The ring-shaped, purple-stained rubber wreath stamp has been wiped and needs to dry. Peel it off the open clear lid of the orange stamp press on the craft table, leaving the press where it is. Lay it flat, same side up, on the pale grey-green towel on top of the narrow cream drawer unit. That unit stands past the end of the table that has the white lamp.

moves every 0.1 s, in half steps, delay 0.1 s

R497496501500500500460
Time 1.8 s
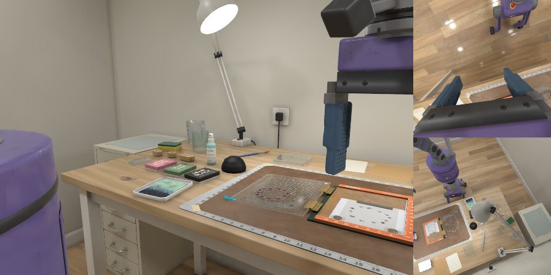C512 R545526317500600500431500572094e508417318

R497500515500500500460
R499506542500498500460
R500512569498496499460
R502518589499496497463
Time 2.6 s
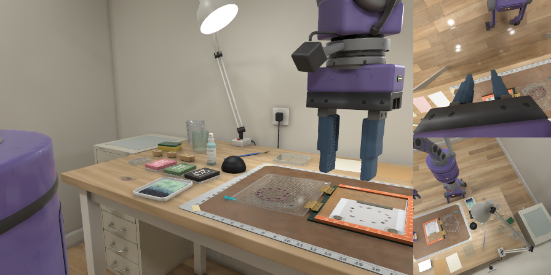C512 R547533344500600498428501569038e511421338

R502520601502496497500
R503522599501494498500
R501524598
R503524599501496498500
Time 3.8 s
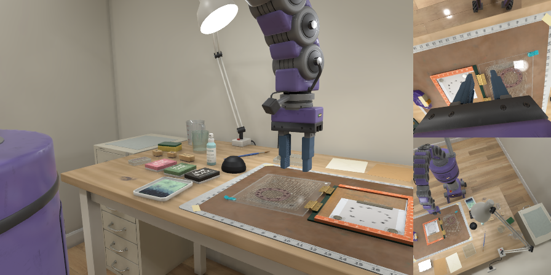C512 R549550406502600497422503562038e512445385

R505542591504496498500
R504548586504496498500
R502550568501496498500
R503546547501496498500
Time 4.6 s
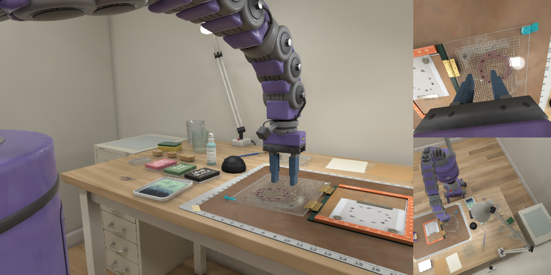C512 R550568433503600498418504557038e515470400

hold
hold
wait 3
R498494496
hold
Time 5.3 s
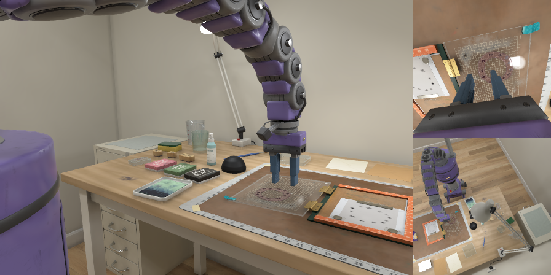C512 R551568433504600498418504557038e515470399

hold
hold
R501510498
R501520498
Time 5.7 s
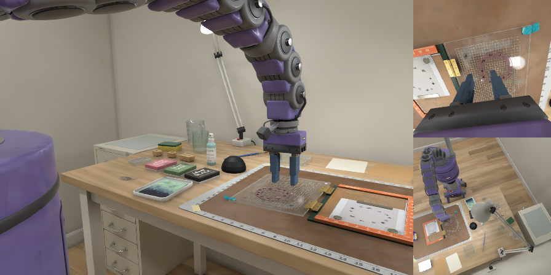C512 R550567432504600498418504557038e515469399

R501528498501500503500
R501528498
R501524498
R498518499
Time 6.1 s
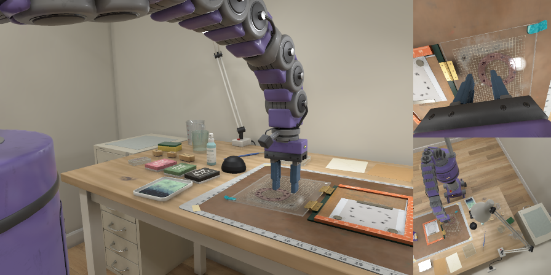C512 R551573432502600498418503557038e516475399

R497514498
R498510496
R499504497
R499500497500500500462
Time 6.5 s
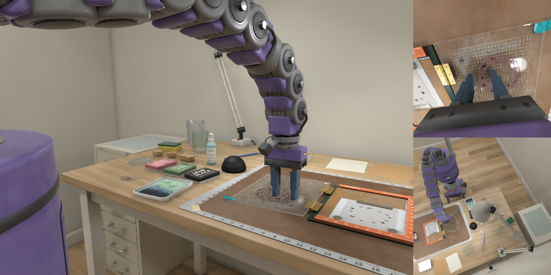C512 R551577432502600498418503557038e517478399

hold
R498500499
hold
hold
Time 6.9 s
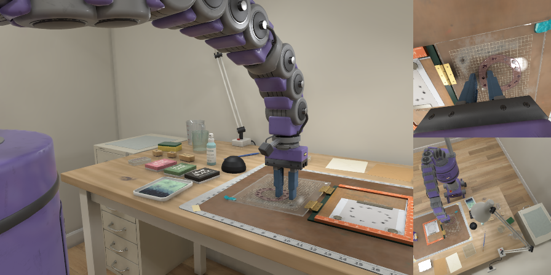C512 R551577432503600498418503557021e517478399

hold
hold
R498496499499498497500
R498490499496498495500
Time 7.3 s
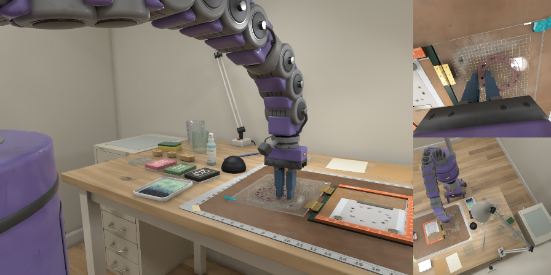C512 R551577432503600498419503558018e517478399

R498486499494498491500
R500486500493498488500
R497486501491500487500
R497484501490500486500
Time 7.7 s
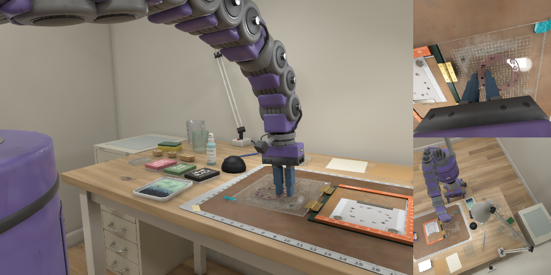C512 R551575432508600494418510556018e514476402

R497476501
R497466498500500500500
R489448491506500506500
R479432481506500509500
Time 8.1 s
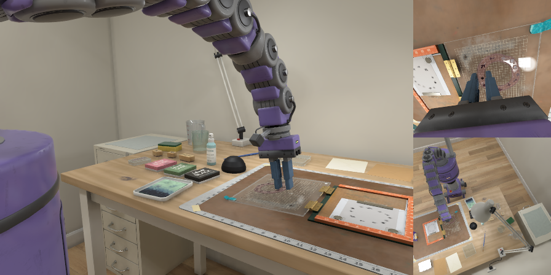C512 R550570432513599491419516556019e510472404

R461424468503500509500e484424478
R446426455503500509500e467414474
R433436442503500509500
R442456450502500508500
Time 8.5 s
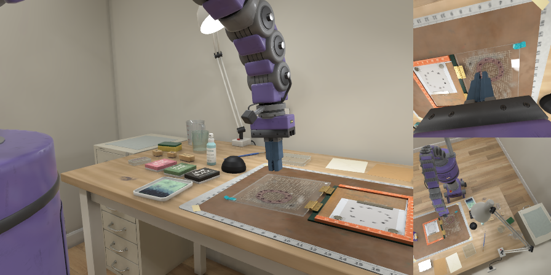C512 R541555425508600496418509556000e505454399

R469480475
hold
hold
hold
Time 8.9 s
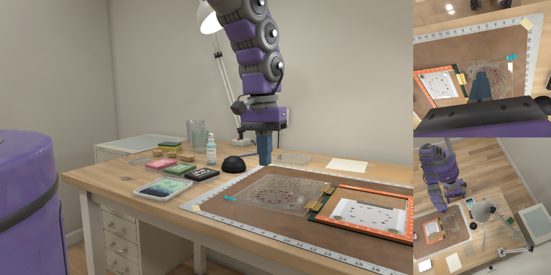C512 R535551420505600496418507556000e500445397

R519512507500500500539
R542530520502500501500
R558550528
R561562530503500502500
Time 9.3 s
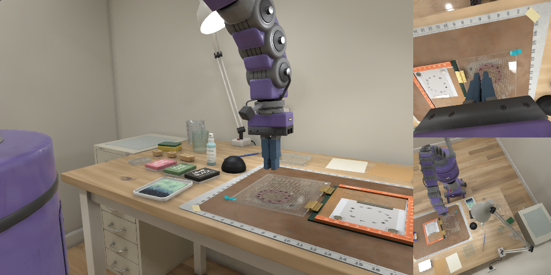C512 R540555423505600496418507556007e504450397

R549560524
R532554513504502500500
R514534504
R504514500503500499500
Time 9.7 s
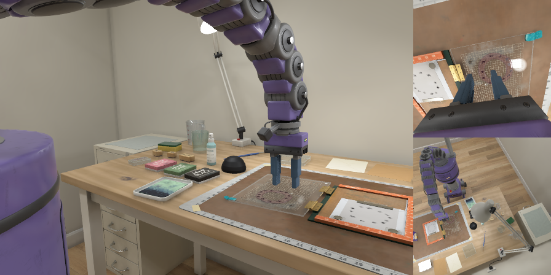C512 R550567428503600497418504557039e515467397

R498504499
hold
hold
hold
R500506500
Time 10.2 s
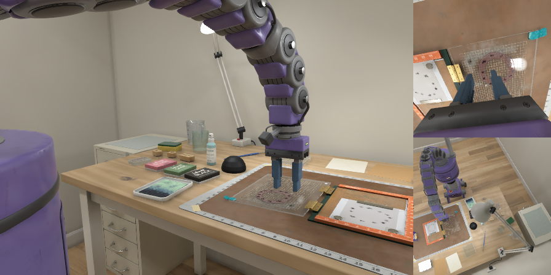C512 R551570428503600498418504557039e516469397

R500516500
R500524500
R500522500502500501500
R500518500
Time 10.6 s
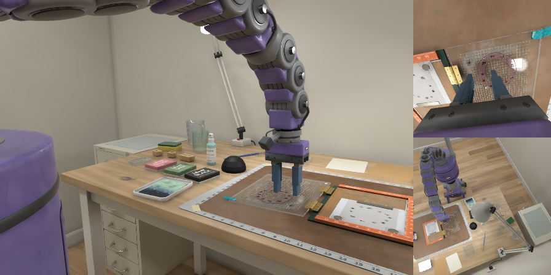C512 R551572428503600498418504557039e516473397

R501512498
R498510499
R498510499
hold
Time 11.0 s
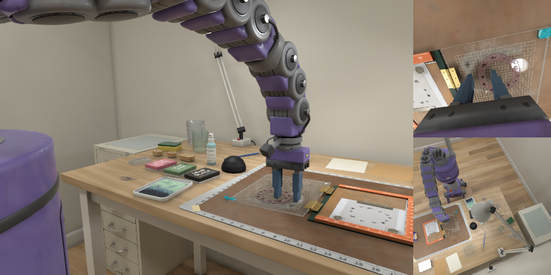C512 R551577429502600498418503557039e517476397

R498506499500500500461
hold
hold
hold
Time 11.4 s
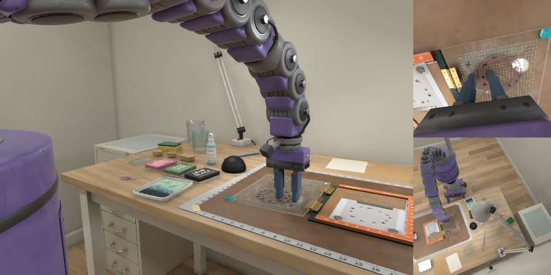C512 R552577428503600498418504557027e517476397

hold
hold
hold
R496502500499500497500
R496496500495500492500
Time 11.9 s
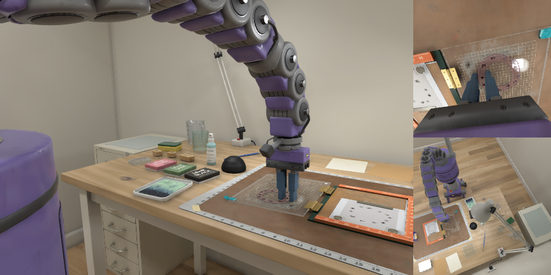C512 R552577428503600498418504557018e517476397

R494490501491500487500
R494484501490500486500
R496476500
R494464498
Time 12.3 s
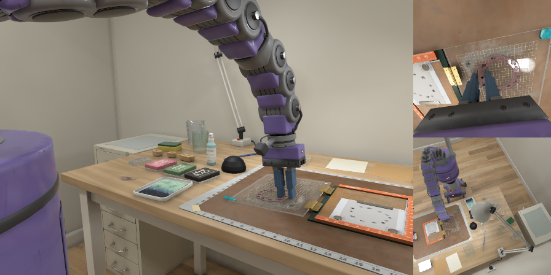C512 R551575429511599493418513556018e513474400

R488446492502500504500
R478432486503500507500
R462424471505500508500
R445422460505500508500
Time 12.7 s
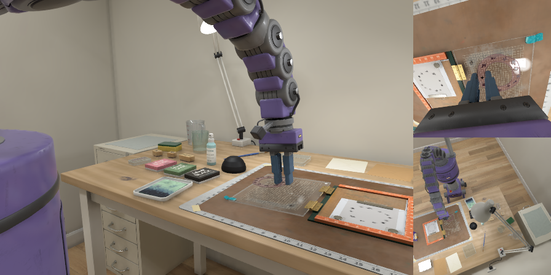C512 R549566427510599494418511557018e510464400

R430432450502500508500
R420444446502500508500
R416458441502500508500
R416466439502500508500
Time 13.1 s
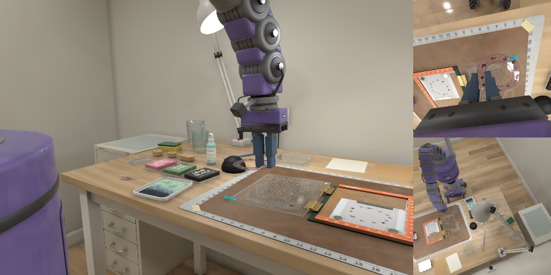C512 R533551416505600499418505557018e500443395

R428476449502500508500
R445484460500500507500
R469492478
R488496490
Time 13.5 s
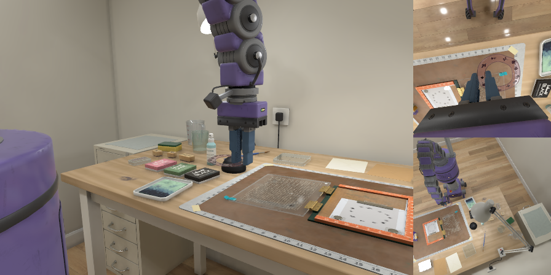C512 R519546407501600501418500557018e493433389

hold
hold
hold
B500503500
B501507500
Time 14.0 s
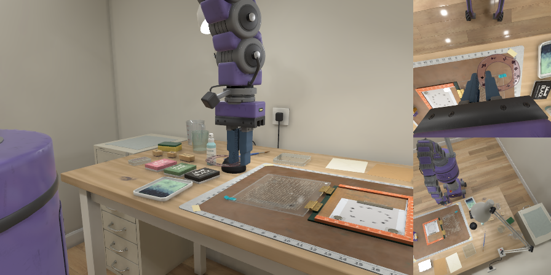C512 R519546406500600500418500557018e492433389

B501513501
B501519501
B502524501
B503529501
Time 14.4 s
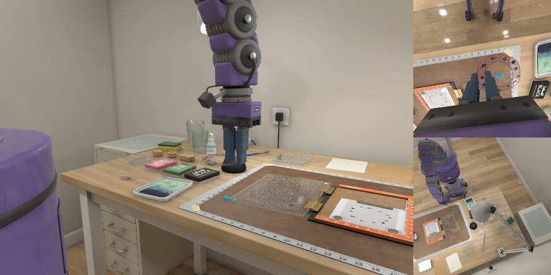C512 R517547409500600500418499557018e489433393

R496498502 B503533502
B503538502
B503542503
B504547503
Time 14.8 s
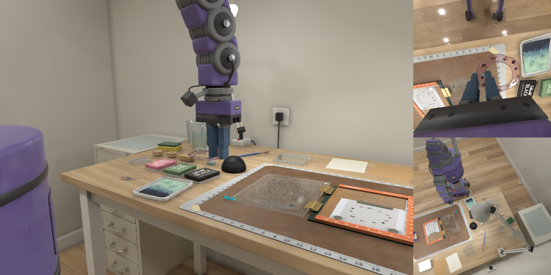C512 R506546422500600500417500556018e479433405

B504551503
B504555503
B505560503
B505563503
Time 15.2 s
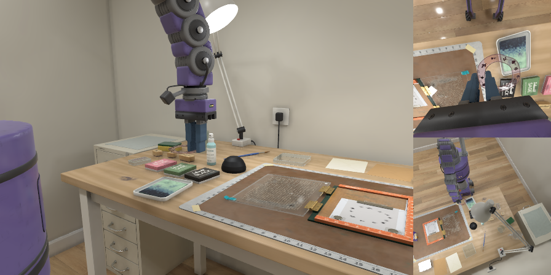C512 R491546439500600500417500555018e465433422

B505565504
B505567504
B506569504
B506572504
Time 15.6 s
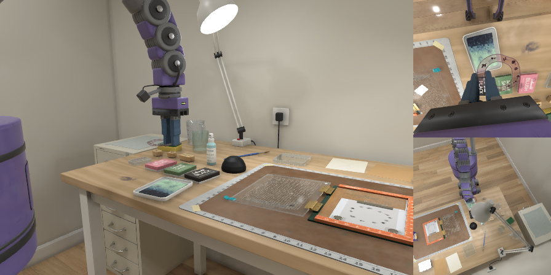C512 R472546462500600500416500555018e446433444

B506574504
B506575504
B506575505
B506575505
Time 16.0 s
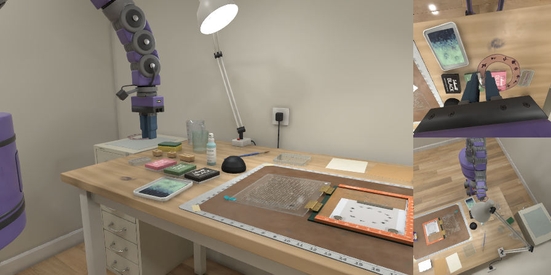C512 R451546486500600500416500554018e424433468

B506575504
B506576504
B506575504
B505573504
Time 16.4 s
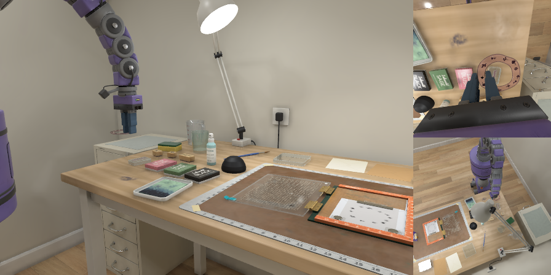C512 R428546512500600500415500552018e402433494

B505571504
B506569504
B506567504
B505565504
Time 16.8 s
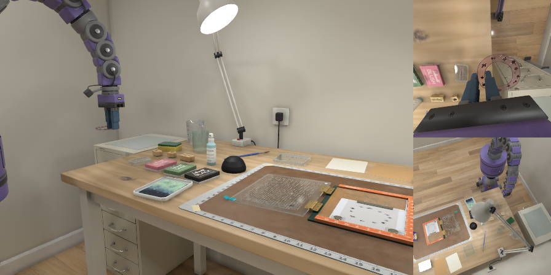C512 R405546536500600500414500551018e380433517

B505562504
B505558503
B504554503
B504550503
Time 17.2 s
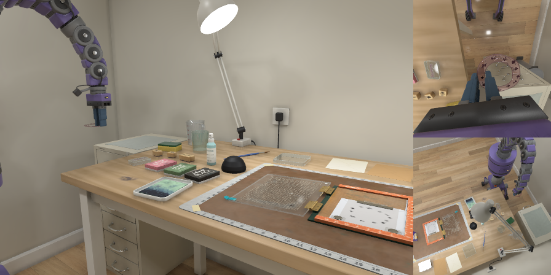C512 R386546557500600500414500550018e361433538

B504546503
B503542502
B503538502
B503533502
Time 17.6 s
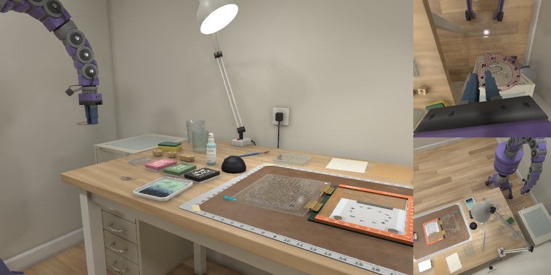C512 R371547573500600500413500550018e347433553

B502528502
B502522501
B501517501
B501512501
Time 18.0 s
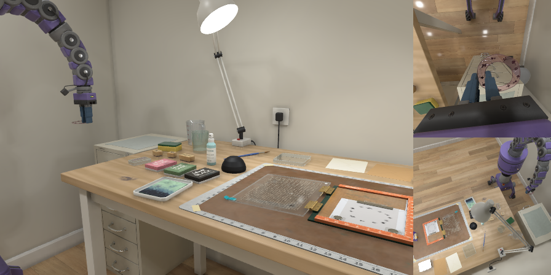C512 R362546582500600500413500549018e338433562

B501507500
B504502500
B514500500
B529501501
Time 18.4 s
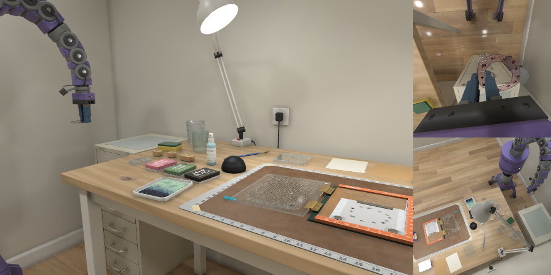C512 R360546585500600500413500549018e336433565

B543502501
B552502501
B555502501
B553502501
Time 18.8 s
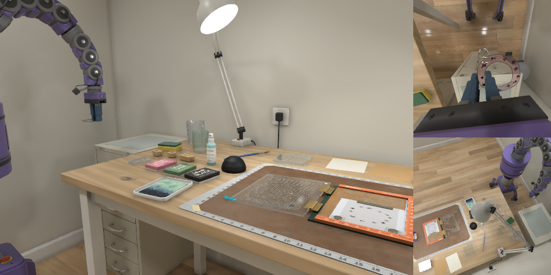C512 R368546595500600500413500549018e346433578

B545501501
B532501501
B515500500
hold
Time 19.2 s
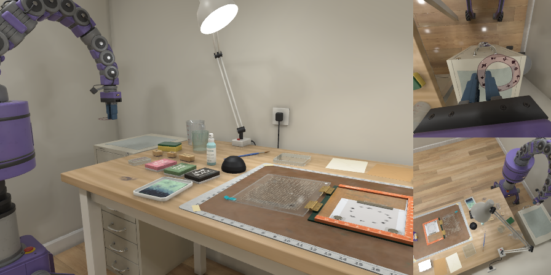C512 R381547612500600500413500549018e357433593

hold
hold
hold
hold
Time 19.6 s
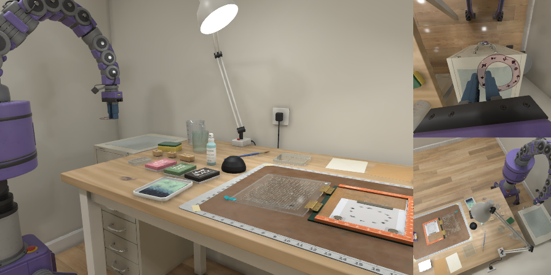C512 R382546614500600500413500549018e358433594

R515506514
R532516535
R546528551
R552534555
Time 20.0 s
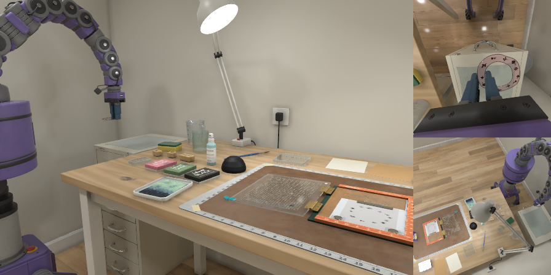C512 R386548617500600499413500549018e360436596

R553538558
R558544561
R555552559
R553556558
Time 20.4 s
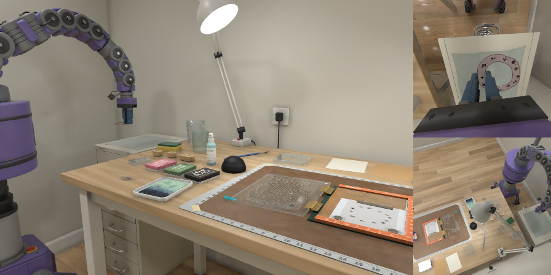C512 R397557630499600498413500549018e369449602

R546564551
R540570545
R530570531
R520564520
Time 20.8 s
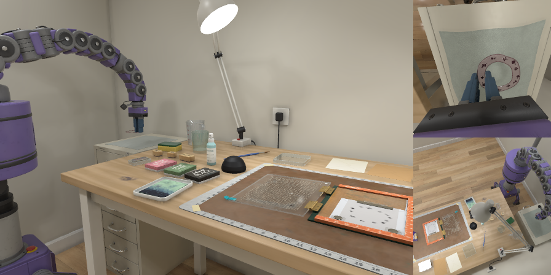C512 R407570641499600499413500549018e379469607

R509552508
R502540504501498498500
R500522500
R498510499
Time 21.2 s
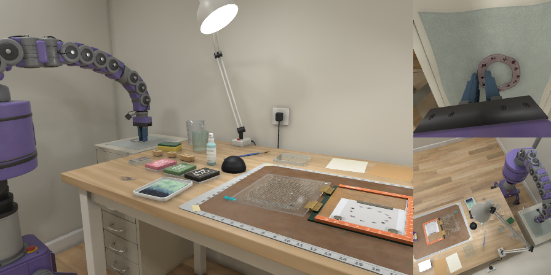C512 R411582645500600500413500549018e381483608

hold
hold
hold
R499502497
R499504497502500501513
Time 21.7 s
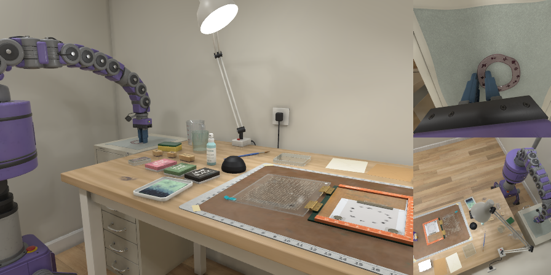C512 R411584645500600500412500548018e381484608

R498504499
R498502499500500500500
hold
hold
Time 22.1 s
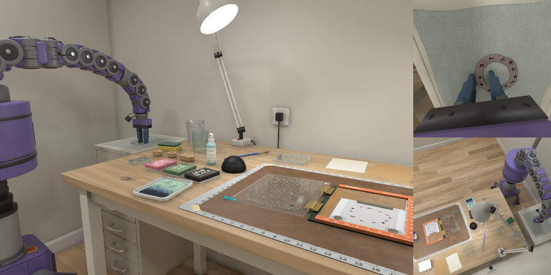C512 R410584645500600500412500548030e381485608

R499492497
R499478497500500500530
R499458494
R497440491
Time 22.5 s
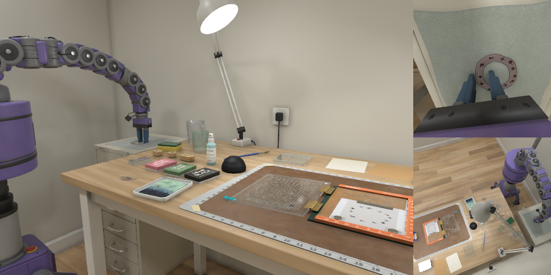C512 R410583645500600500412500548031e381483607

R494422484
R488412478
R481414464
R476424456
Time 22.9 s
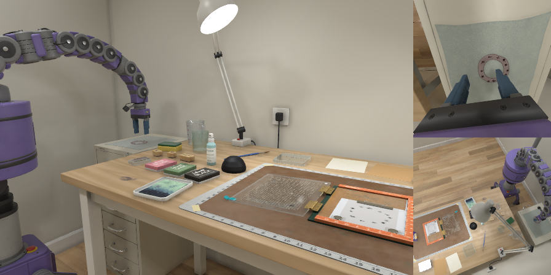C512 R409568641501600501412500548060e379467606

R475440453
R478456460
R487476475
hold
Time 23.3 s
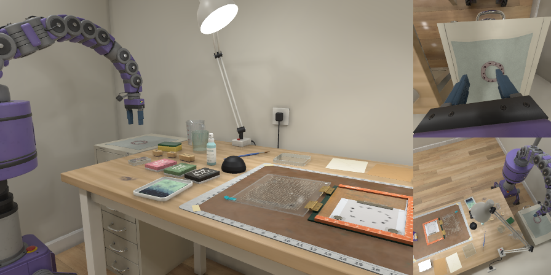C512 R404557633501600501412500548060e374451601

R498496499
hold
hold
hold
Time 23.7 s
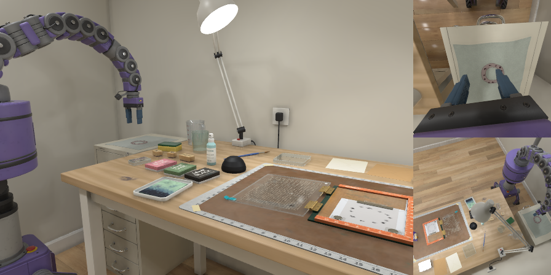C512 R403555631500600500412500548060e373450601

hold
R500496500
hold
hold
hold
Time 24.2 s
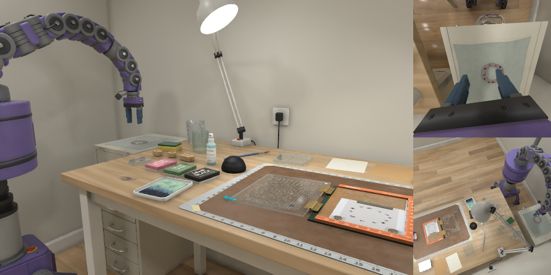C512 R403555632500600500412500548060e373450601

hold
hold
hold
hold
